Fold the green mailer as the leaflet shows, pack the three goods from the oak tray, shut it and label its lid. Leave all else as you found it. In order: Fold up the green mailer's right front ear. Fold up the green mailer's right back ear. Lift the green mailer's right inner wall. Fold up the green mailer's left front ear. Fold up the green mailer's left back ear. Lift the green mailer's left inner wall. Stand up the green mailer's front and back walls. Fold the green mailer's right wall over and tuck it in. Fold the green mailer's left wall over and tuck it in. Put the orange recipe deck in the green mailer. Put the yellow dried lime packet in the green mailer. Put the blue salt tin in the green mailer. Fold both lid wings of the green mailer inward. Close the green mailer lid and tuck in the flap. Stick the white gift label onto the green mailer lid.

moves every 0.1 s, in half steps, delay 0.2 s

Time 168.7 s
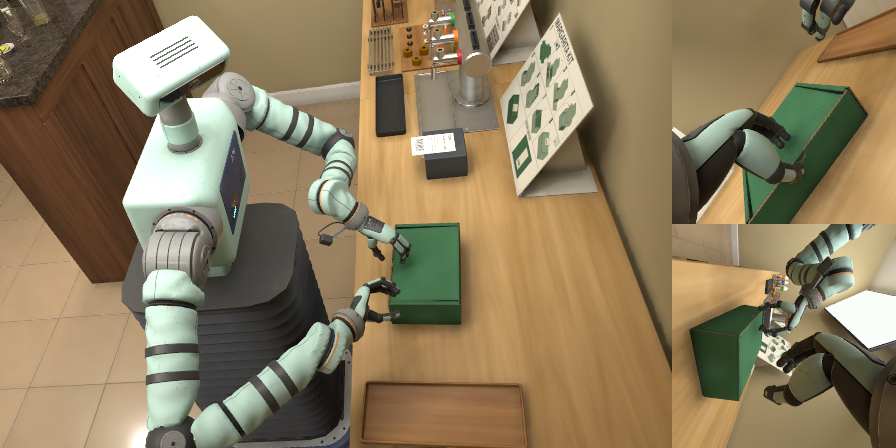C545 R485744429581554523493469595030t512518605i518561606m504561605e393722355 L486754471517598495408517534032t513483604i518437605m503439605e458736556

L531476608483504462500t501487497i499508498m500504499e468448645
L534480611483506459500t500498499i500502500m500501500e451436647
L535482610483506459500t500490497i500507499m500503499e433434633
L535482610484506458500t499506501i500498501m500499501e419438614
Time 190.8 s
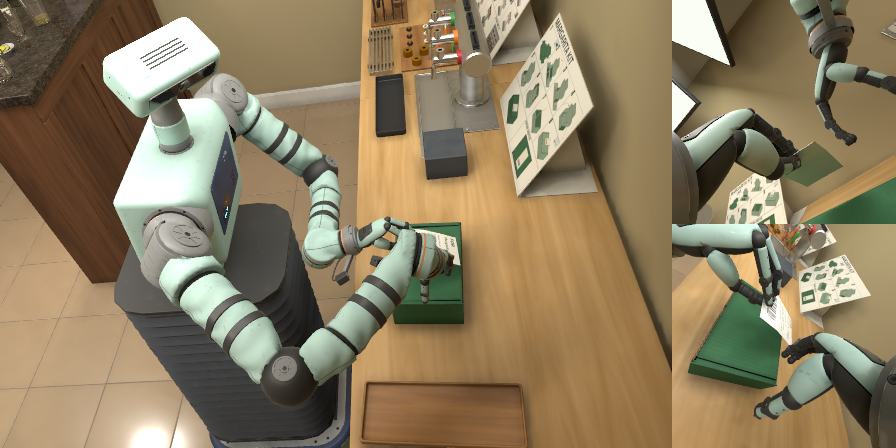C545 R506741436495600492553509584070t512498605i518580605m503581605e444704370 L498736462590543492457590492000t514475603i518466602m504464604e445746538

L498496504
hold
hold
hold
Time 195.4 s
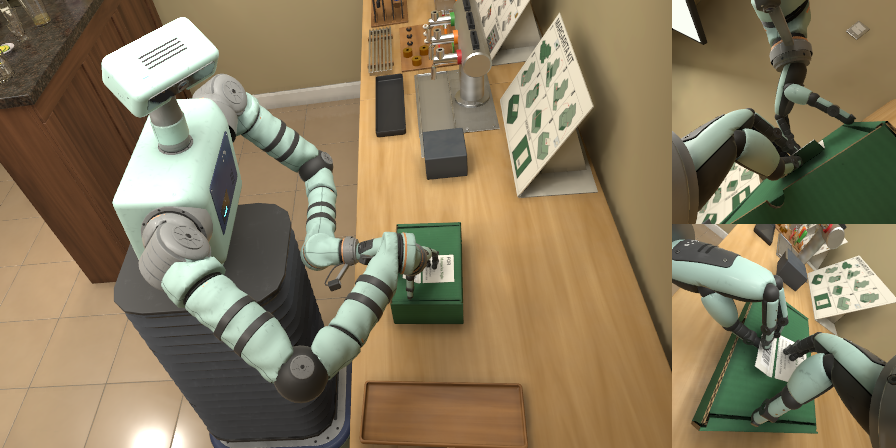C545 R500758453497600494554507584081t512492604i518587605m503587605e446716377 L494756463579558481441581498000t515475604i518466602m504464604e442749546

Lt500501500i501498501m500498500
Lt500502500i501498501m500497500
Rm501501501 Lt500503500i502497501m500496500
Lt499508501i502487502m500486502
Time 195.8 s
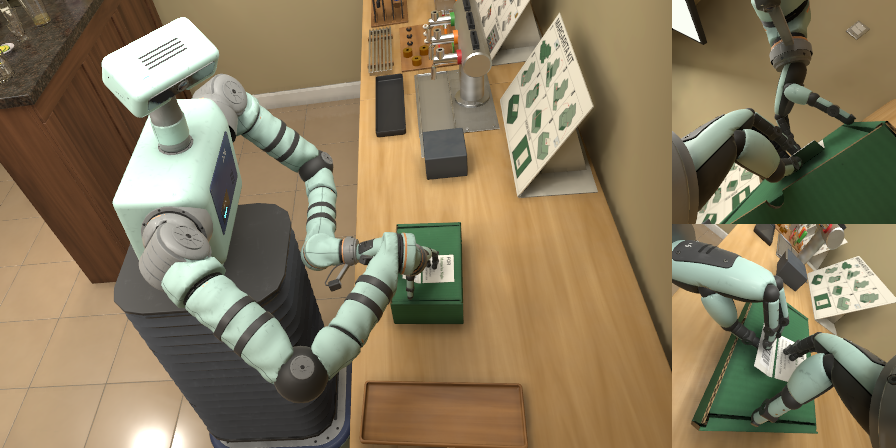C545 R500758453497600494554507584081t512492604i518587605m503587605e446716377 L494756463579558481441581498001t514477603i519464603m504462604e442749546

Lt499508501i501483502m500486501
Lt499507501i499486502m500488501
Rm501501502 Lt499506501i498492501
Li498496500
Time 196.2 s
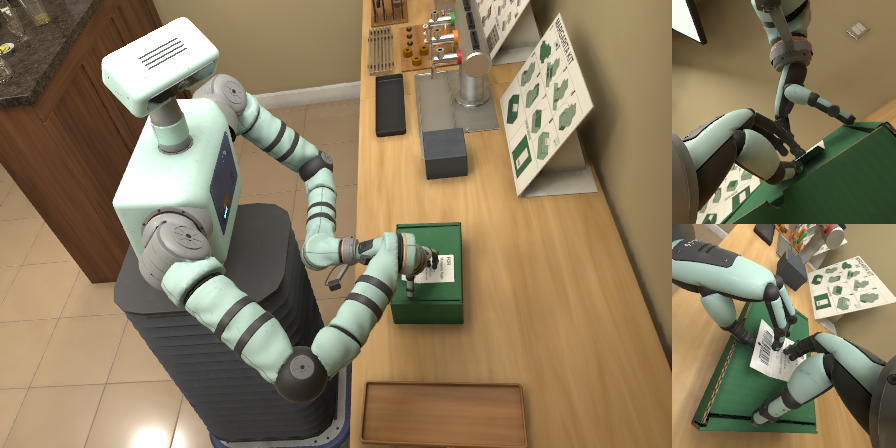C545 R500758453497600494554507584081t512492604i518587605m503587605e446716377 L494756463579558481441581498021t513483604i521449605m504448605e442749546

Rm502501502 Li498498500
L497500503t499506500
L494500502t498506500
Rm501502500 L488498505
L481498506
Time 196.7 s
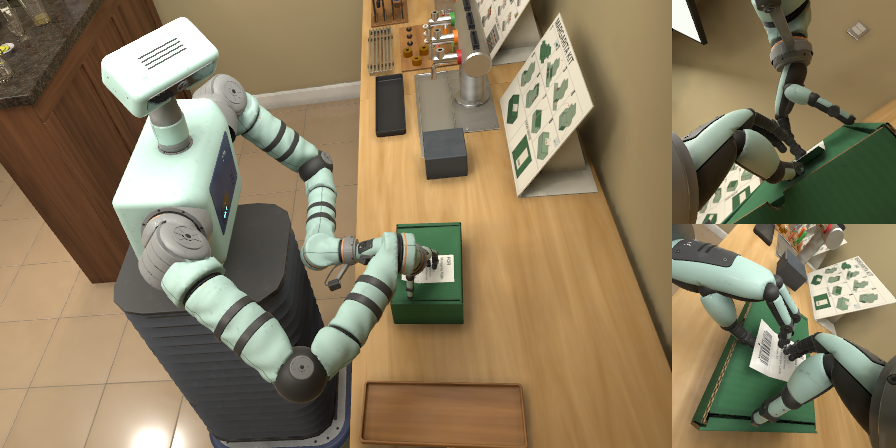C545 R500758453497600494554506584081t512492604i518587605m504587606e446716377 L494756463579557481441581498024t513483604i518445605m504446605e442749546

L476498505
L471496504t499507500
Rm499504501 L476494503t500508500
Lt501508500
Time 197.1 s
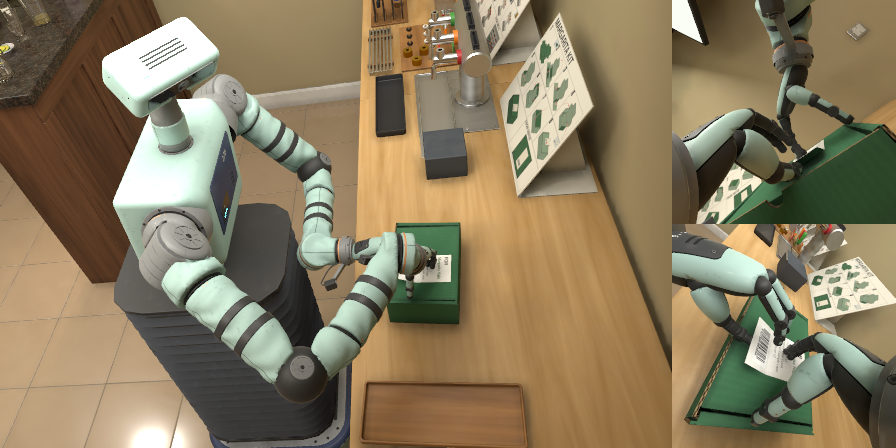C545 R499758453497600494553506585081t512492604i518587605m507586605e446716377 L490756464580557481441581498024t511483604i518445605m504446605e439750547

Rm498503501
Rm497502500 L500500503t501504501
Lt501503501
Rm496502500 Lt501503501
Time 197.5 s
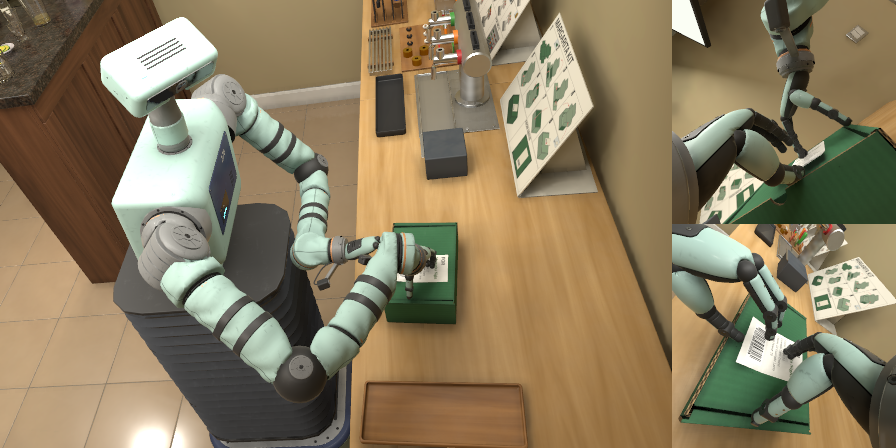C545 R499758453497600494553506584081t512492604i518587605m506588605e446716377 L488755464579557481441581498028t512486604i518445605m504446605e438751547

Rm496502501 Lt501503500
Rm496502501 Lt500502500
Rm495502501
hold
Rm496501501
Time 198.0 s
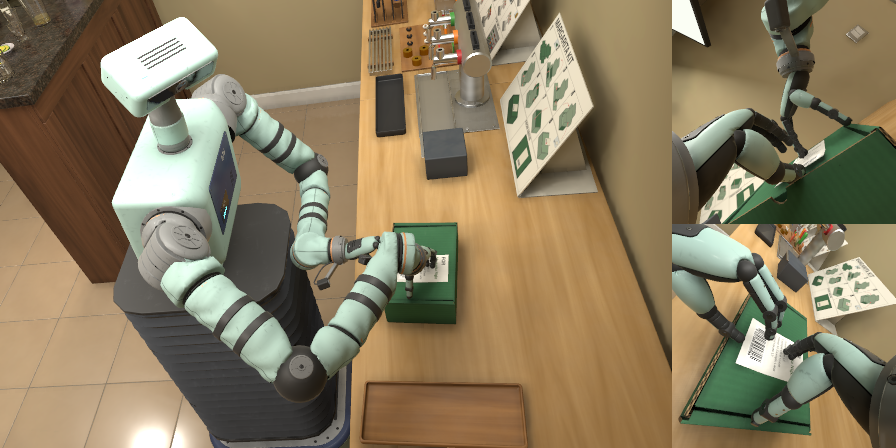C545 R499758453497600494553506585081t512492604i518587605m504589605e446716378 L488755464579558481441581498027t513485605i518445605m504446605e438751547

Rm497500501 Lt500502500
Lt500501500
Rm498499501
Rm498498501
hold
Rm499497501 Lt500500501
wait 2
Rm499497502 L500492500
Rm499496502 L497486500
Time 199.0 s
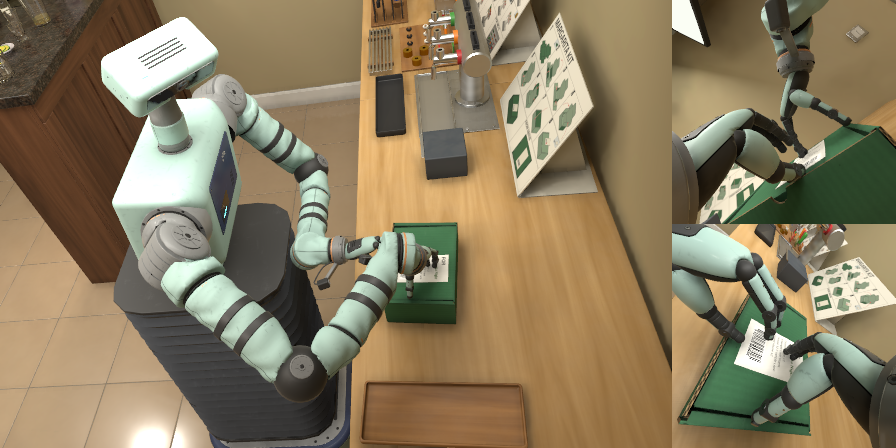C545 R499758453497600494553506585081t512492604i518587605m503590605e446716378 L488755464579558481441581498026t513484605i518445605m504446605e438751547

L487484503t500498499e501498502
Rm500496502 L476486505t500497499
L461492507501506502500t500496499
Rm500495501 L453498510504514505500t500496500
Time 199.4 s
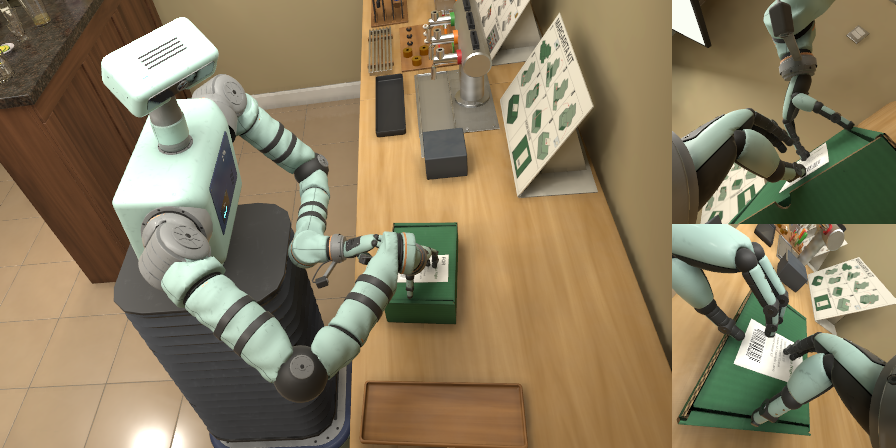C545 R499758453497600494553506585081t512492604i518587605m503589605e446716378 L485753465579558480441581498025t513483605i518445605m504446605e438751548

L455512510508522506500t500495500
L465528509511528506500t500495500e521478545
Rm500494502 L475534508512532508500e534468548
L484534509514532509500e535462546
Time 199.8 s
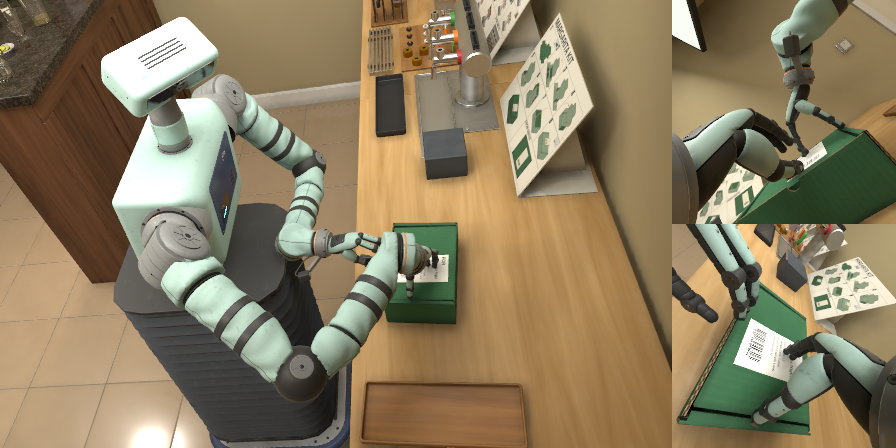C545 R500758453497600494553506584081t512492604i518587605m503589605e446716378 L476755466574561473439578509020t513479605i518445605m504446605e438749556

Rm500494502 L491536508514532509500e538458541
L498536507512532508500e542452535
L502536506512532508500e542450530
R496510498m500493501 L507532505511528509500e538450522
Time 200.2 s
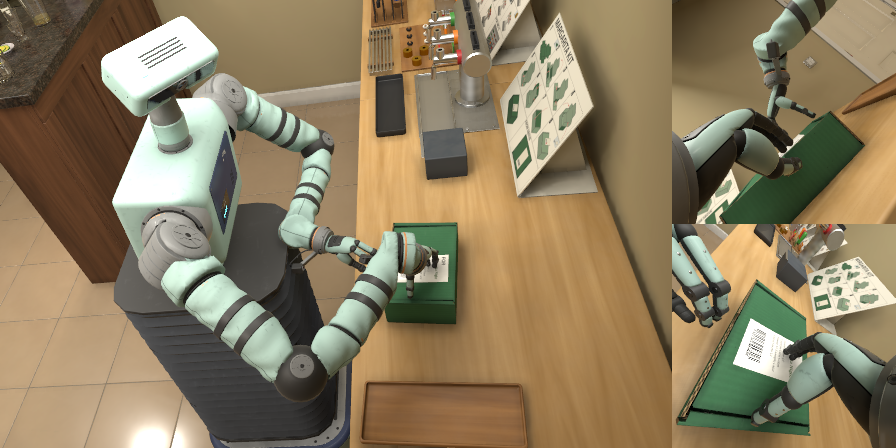C545 R500758453497600494553506584081t512492604i518587605m503589605e446716378 L473764467562569463439572532018t513476604i518445605m504446605e447740565

R482510500497504505500e496510501 L513522502507518508500
R466510503497508505500 L518512500503508503500
R457508506 L511504498
R456508507m502493502
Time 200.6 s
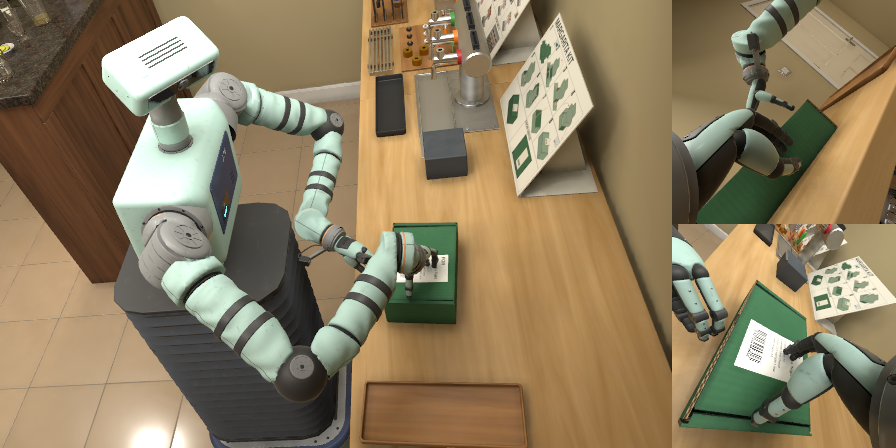C545 R498758454497600495555506583081t512492604i518587605m501589604e444717377 L475770468552574458442567547018t513476604i518445605m504446605e453733568

R457508506m503493502 L503496500m499498501
R458510507 Lm499497501
R460510506m503494502
R461510505m504495502 Lm499495501
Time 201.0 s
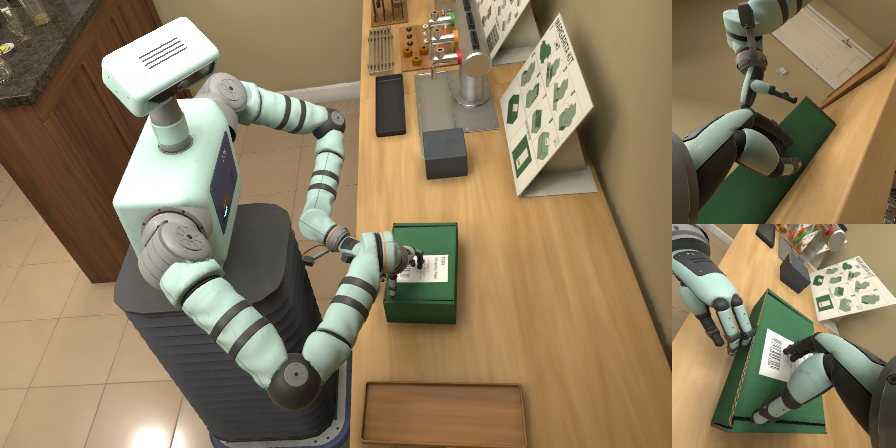C545 R488758456497600494557506582081t512492604i518587605m501587605e442718374 L476771468552574457443567547017t513476604i518445605m504448605e453733568

R474510504
Lm499494501
Rm504495502
hold
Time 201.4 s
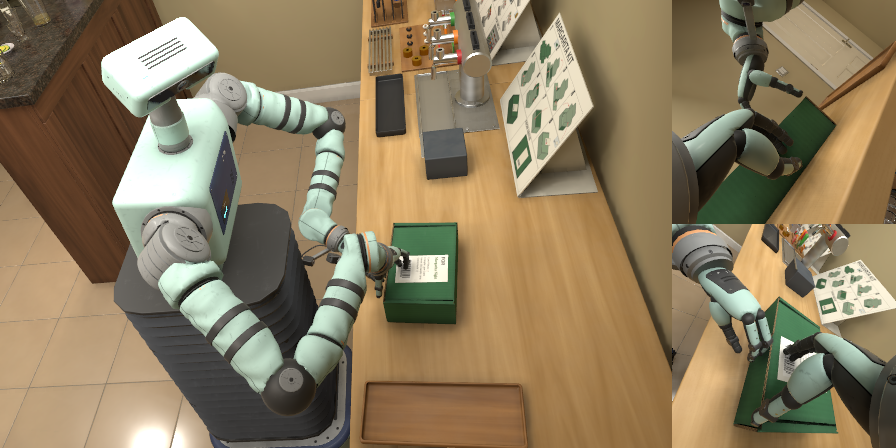C545 R483759456497600495557506582081t512492604i518587605m503586605e440718373 L476771468552574457443567547017t513476604i518445605m503448604e453733568

Lm500494502
Rm501497501 Lm500493502
Rm501498501
R496506498 L500496500t499502500i500498500m499490502
R496484498m500499501 L496496501t499508500i500492500m499484501
R497456497m500499501 L490496504500500500500t500513500i500487500m499480501
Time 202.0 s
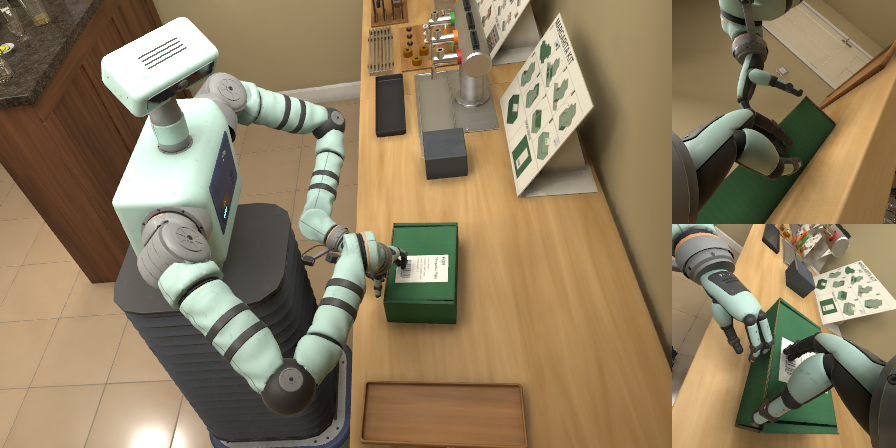C545 R483758456497600495556506582081t512492604i518587605m505585606e440718373 L476771468552574458442567547018t513476604i518445605m504446605e453733568

R498436480502502499500m499502499 L487486522503506503500t500513500i500487500m499478498
R496432456506504495500m498503499 L489474545508514506500m500484498e518444548
R492446430512504492500 L497466561509518508500m500494499e524416564
R492460409515506490500 L510462569509518508500t500502500m501505500e517402571
